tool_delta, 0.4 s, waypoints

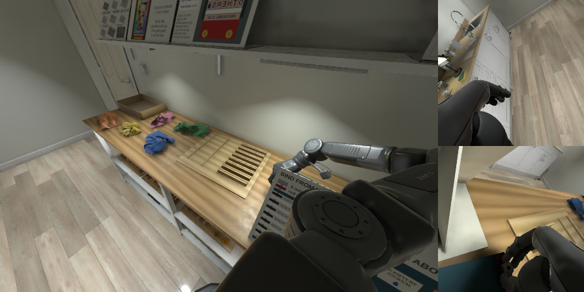R 272 554 407, 0 100 -1, -100 0 -4, 13, tips 14 33 124, 24 62 125, 6 62 125, -10 40 59, -21 40 53. L -474 276 -138, 0 100 0, 96 0 -29, 96, tips 15 12 123, 21 -106 124, 4 -106 125, -13 -107 122, -28 -104 102. Base. Head -43 39. Camera 619, 0 62 78, 100 0 0

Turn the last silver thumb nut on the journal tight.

R501500499500499482505t500497500i500502500m500502500r500500501l500500501 L500499500 B500500500 E501500
